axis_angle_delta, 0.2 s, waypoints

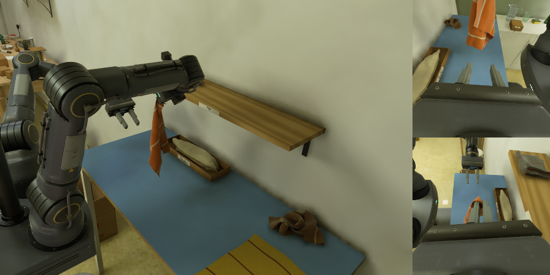R 458 -118 404, 13 76 -64, 98 -1 20, 7. L 446 99 229, 1 -88 -47, -100 -1 0, 42. Base. Camera -74 -911 784, 60 64 -48, 75 -66 6

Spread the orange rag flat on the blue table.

right position: 0.0 0.0 0.0; rotation: 0.11 0.00 -0.99 0.3; gripper: 0.5
left position: 1.6 -2.9 2.7
base: 0.1 0.0 0.0
